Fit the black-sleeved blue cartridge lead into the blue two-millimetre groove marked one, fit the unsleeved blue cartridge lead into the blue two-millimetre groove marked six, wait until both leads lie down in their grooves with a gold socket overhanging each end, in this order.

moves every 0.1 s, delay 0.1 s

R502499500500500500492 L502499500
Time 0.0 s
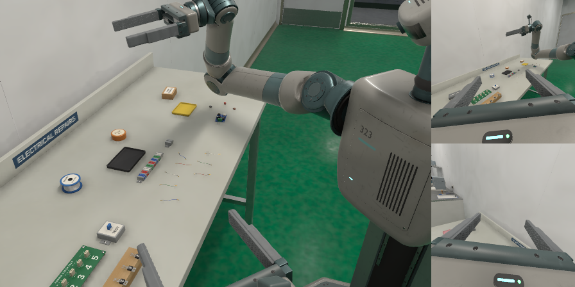C533 R445568468411514457456500590128e508627546 L492603344457510590590495544128e586651272

R503503501500501498500
R506511504500503495490
R511522507501505490500
R515533511501508485500 L501499499
R518541513502509481500
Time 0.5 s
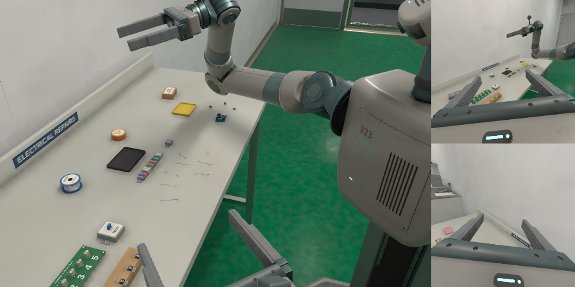C533 R448575470411523461461503592110e509627547 L493603344457510590590494544128e586651272

R519544514502510479500
R519546514502510479500
R519546514502511479500
R519546514502511479500
R520546513502511479500e510486510
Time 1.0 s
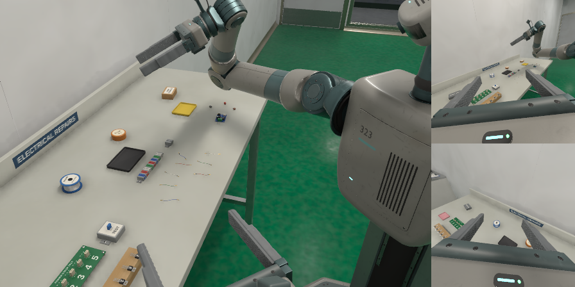C533 R456597477418553477480511597110e512623550 L492603344457510590590494544128e585651272

R520546513501510479500e514485511
R520545513501510479500e515485512
R520545513501510478500 L502499500
R520545512502510478500e508490507
R520545512502510479500e508491505
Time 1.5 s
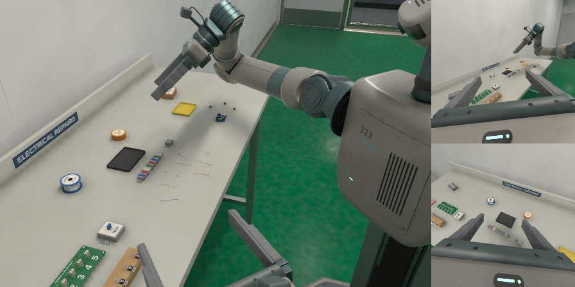C533 R463615482434574488496512599110e517619554 L493603344457510590590494544128e585651272

R520545512502511479500e509492507
R521544512502511479500e507493505
R521544511502510479500e506496504
R521544510501510479500e506497503
R520544510501510479500e505500502
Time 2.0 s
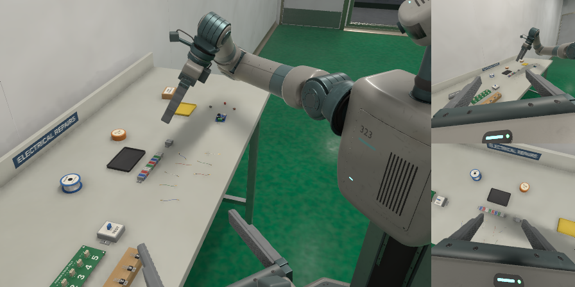C533 R470634487458591499515508599110e520618556 L492603344457510590590494544128e586651272

R519540510501510481500e505499502
R516534508501508484500e506497504
R513526506501506488500
R511519504501505491500
R507511503501503494500
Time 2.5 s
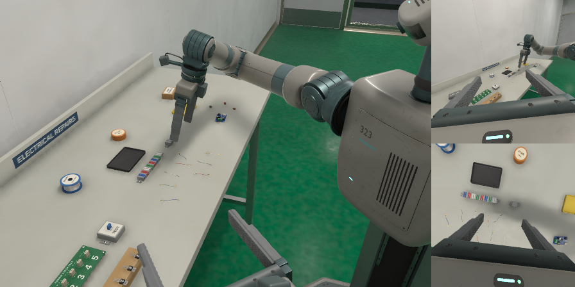C533 R476649491480598504527501596110e522619557 L492603344457510590590494544128e585651272

hold
hold
R502499500
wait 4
R502498499
hold
hold
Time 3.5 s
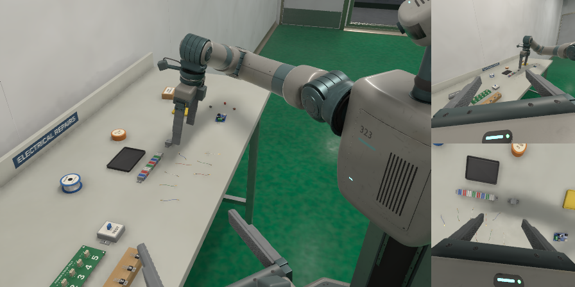C533 R477650491483598505528500596110e522619557 L492603344457510590590494544128e585651272

hold
R501502497499504499469
R500506494498508497460
R499513491497514495460
R499518489496518494460
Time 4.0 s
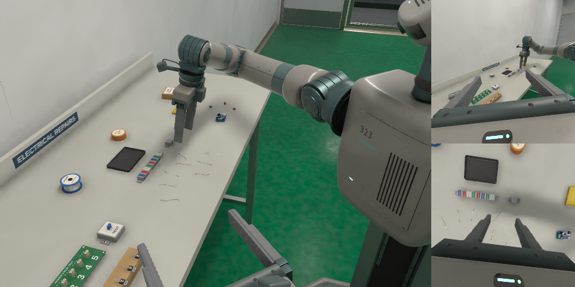C533 R477652489486599505536500593055e521616557 L492603344457510590590494544128e585651272

R500523489496521493461
R500524490496522493500
R501522492496520494500
R501518494496516495500
R501513496497512497500
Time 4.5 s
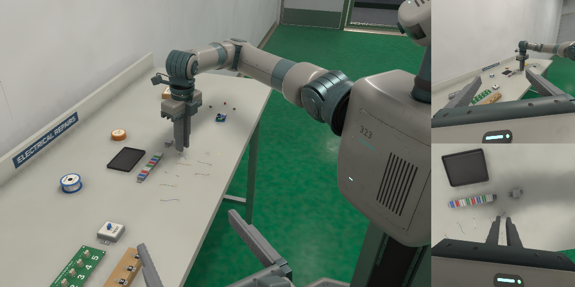C533 R477662486497600502561500579016e520611557 L492603344457510590590494544128e585651272

R501509498498509498500
R501505499
hold
hold
R502499500500500500500
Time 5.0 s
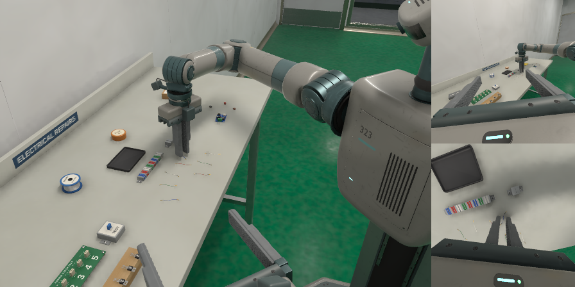C533 R477665485500600500568500574016e520612557 L492603344457510590590494544128e585651271

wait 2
R501499500500500500492
R501500500500498500500
R501502501
R502503501
R502504500
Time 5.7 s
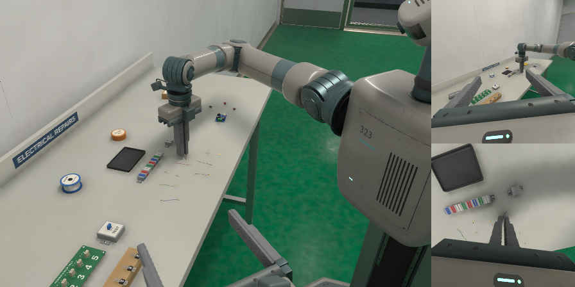C533 R477666485500600500566500575007e520613557 L492603344457510590590494544128e585651272

R502504500
R501504500
R501504500
R501504500
R501504500
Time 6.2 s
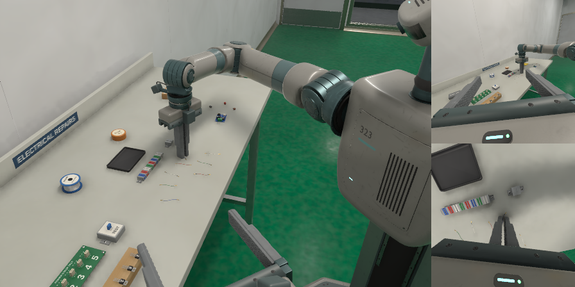C533 R477668485500600500566500575007e520614557 L492603344457510590590494544128e585651272

R501499500
hold
hold
hold
hold
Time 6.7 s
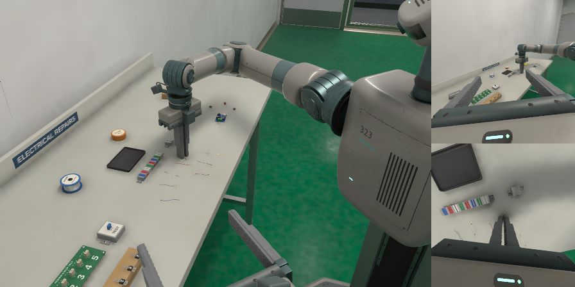C533 R477668485500600500566500575007e520614557 L492603344457510590590494544128e585651272

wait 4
R502499499500500500497
hold
hold
R501499500
hold
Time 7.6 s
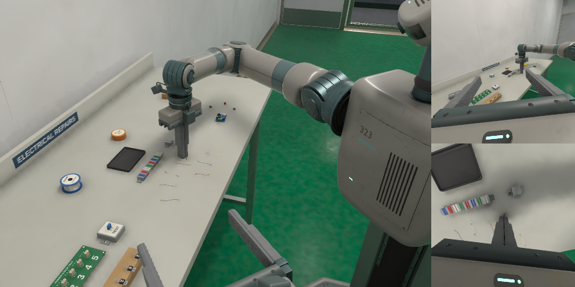C533 R477668485500600500566500575001e520614557 L492603344457510590590494544128e585651272

R501497500
R499491498
R496484495500499500500
R488479487500495500500
R478478476500489500500e475425481
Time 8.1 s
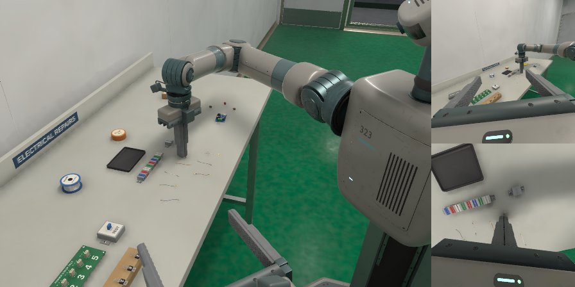C533 R476665484500600500566500575001e518607556 L492603344457510590590494544128e585651272

R469480466500484500500e467414469
R464485459500481501500
R462491457499479501500
R461497456499479501500
R464502460499481500500
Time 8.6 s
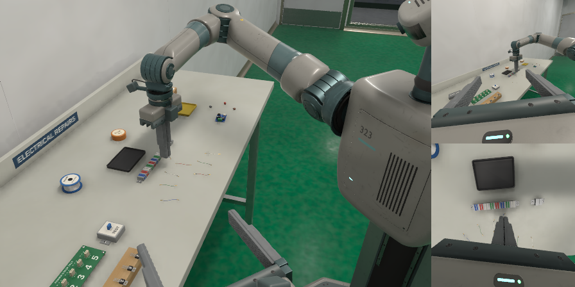C533 R460659468500600501543499590001e504575539 L492603344457510590590494544128e585651271

R469506465499485501500
R477508474499490501500
R486510484
R493508492
hold
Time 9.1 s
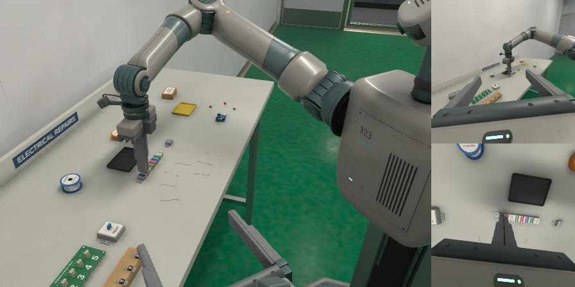C533 R451662457500600501529499596001e494569526 L492603344457510590590494544128e586651271

R499501499
hold
hold
hold
hold
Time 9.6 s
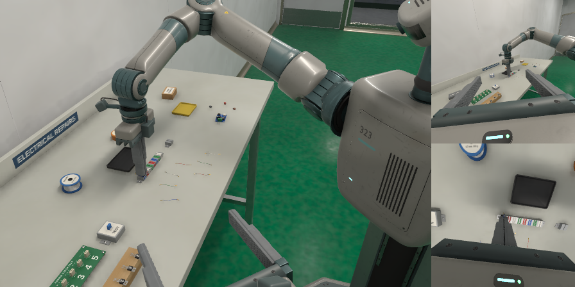C533 R450663457500600500529500596001e494569526 L493603344457510590590494544128e586651271

hold
R502500501
R502502502500499500500
R502503502
R501503501
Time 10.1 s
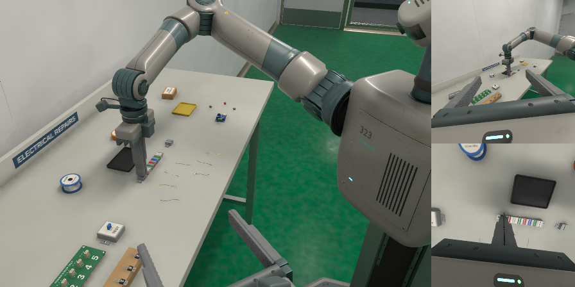C533 R450664457500600500529500596001e494570526 L493603344457510590590494544128e586651271

R501503500
R501502500
R501501500
hold
hold
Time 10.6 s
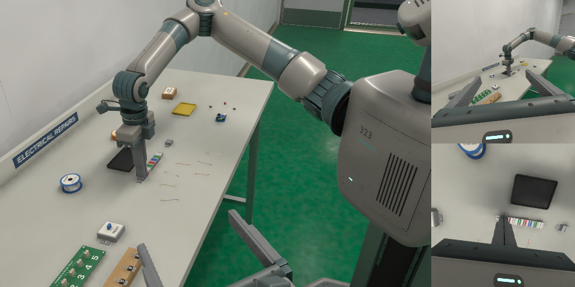C533 R450665458500600500528500596001e494570526 L492603344457510590590494544128e585651271

hold
hold
R501500500500500500506
hold
hold
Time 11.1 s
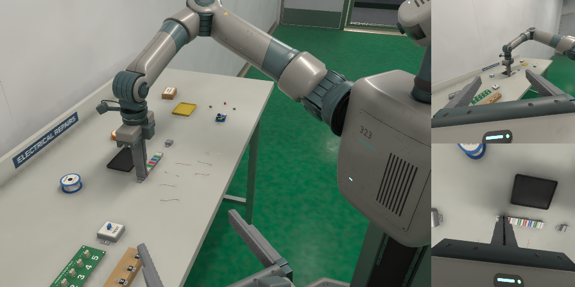C533 R450665458500600500528500596003e494570526 L493603344457510590590494544128e586651271

hold
R501499500
R501498500
R501496500
R501492500
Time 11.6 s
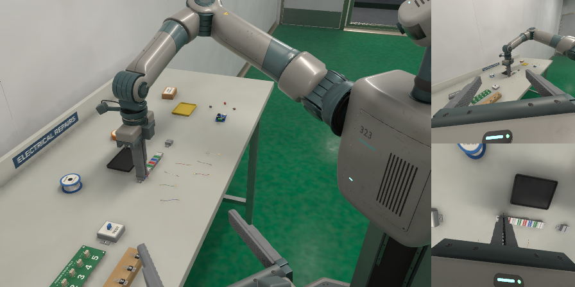C533 R450665458500600500528500596003e494570526 L492603344457510590590494544128e586651271

R502488500500500500523
R502486500
R501486500
R501489500
R501492499
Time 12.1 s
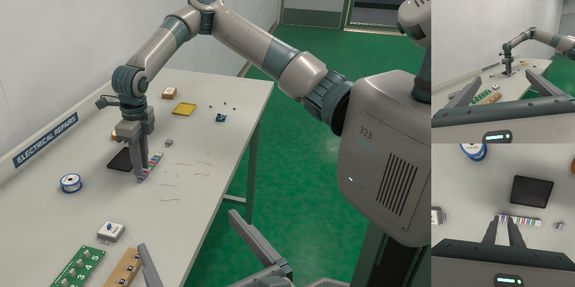C533 R450660458500600500529500596026e495568526 L493603344457510590590494544128e586651271

hold
hold
R501498500
hold
hold
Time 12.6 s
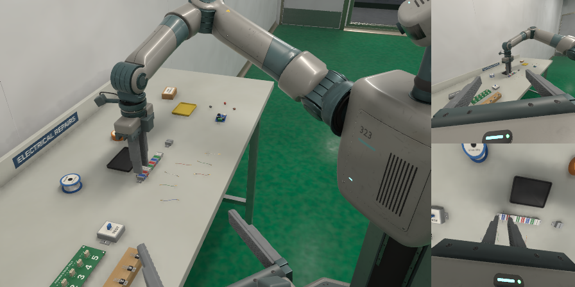C533 R450659457500600500528500596026e495568526 L492603344457510590590494544128e586651271

R502499499500500500497
R507498494500497500500
R513497488500493500500
R521496479500488501500
R527496472500484501493
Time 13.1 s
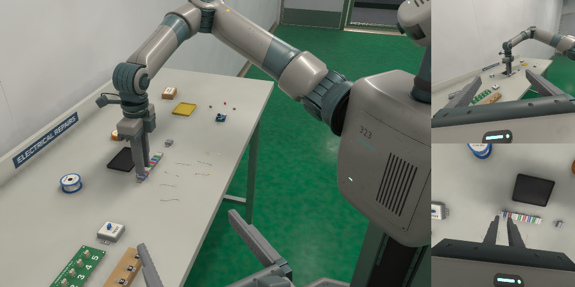C533 R455658453500600500520500598016e495567525 L492603344457510590590494544128e586651271

R531498468500481500500e491493483
R533501466500480500500
R533505466500479499500
R532508467499480499500
R528512473499482499500
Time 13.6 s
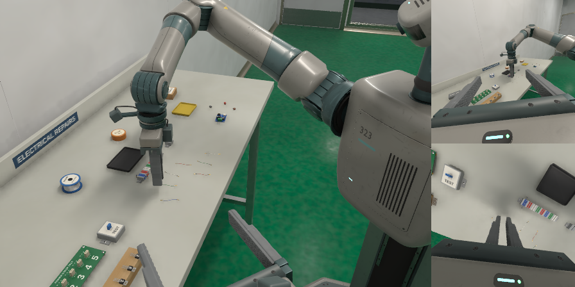C533 R467660440500600501493499600016e491563516 L492603344457510590590494544128e585651271

R522514479499486500500
R514514487500489500500
R508512492500492500500
R504508496
hold
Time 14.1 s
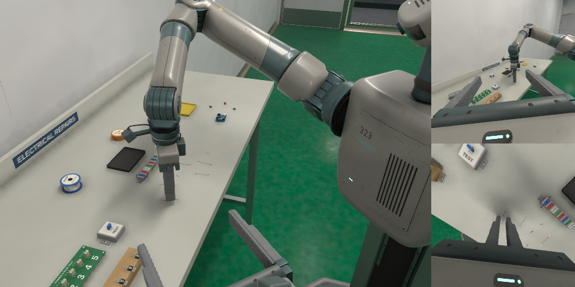C533 R473666434500600500477500597016e487563510 L492603344457510590590494544128e585651271

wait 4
R501499501
hold
hold
R500501502500500500492
R499502502
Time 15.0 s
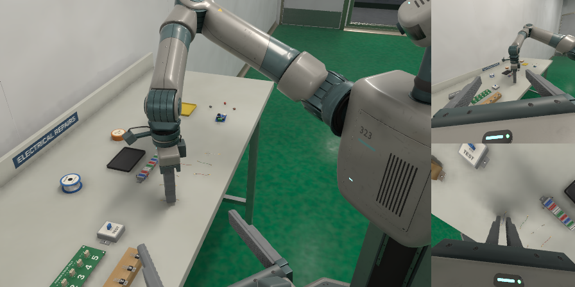C533 R473666434500600500477500597016e487563511 L493603344457510590590494544128e585651271

R499503502
R500503501
R501504501
hold
R502502500
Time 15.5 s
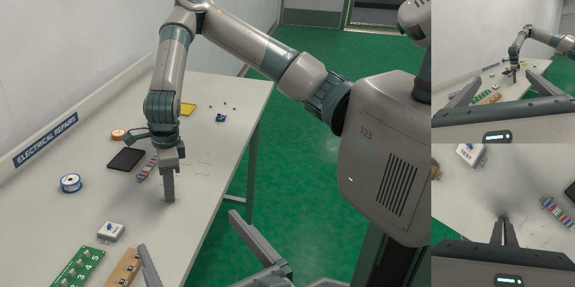C533 R472668435500600500477500597006e487564511 L493603344457510590590494544128e585651271

hold
R501500500
hold
hold
R501500500500500500497
